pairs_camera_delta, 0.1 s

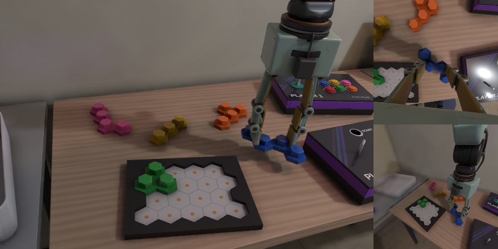R 202 21 719, -6 82 57, 100 5 4, 70. Base. Camera 491, 6 -82 -57

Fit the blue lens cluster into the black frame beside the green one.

position x=-38 y=+3 z=-28 rotation rx=+0.3 ry=-9.9 rz=-7.1 grip=-6 | base forward=+0 left=+0 turn_left=+0.0
